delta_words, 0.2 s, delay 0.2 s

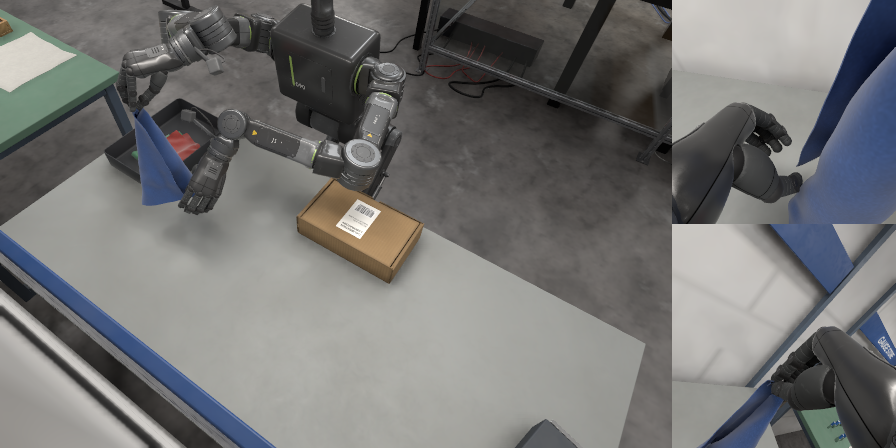R -395 605 742, -48 85 -24, -76 -53 -37, 0, tips 15 40 125, 21 51 126, 4 49 126, -13 47 122, -27 49 109. L -344 863 712, -57 82 3, 5 -1 100, 35, tips 15 -21 125, 21 -71 125, 4 -71 125, -13 -72 122, -28 -73 109. Base. Camera 1883, 2 80 59, 100 -3 0

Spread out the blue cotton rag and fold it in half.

R right 0t505534483i498479490m500491495r500501500l500500500 L left 21 up 1 ccw 2 close 8t500494498i500504500m500503499r500506500l500505500 B500500500
